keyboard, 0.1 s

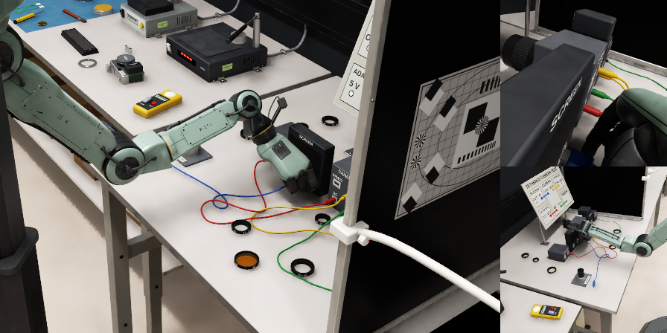R 182 1077 1545, 29 93 21, 60 -1 -80, 7, tips 23 37 128, 24 72 131, 8 54 76, -14 52 68. Base. Camera 1098, 3 55 83, 100 -5 0

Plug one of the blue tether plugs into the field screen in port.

> d1 x7
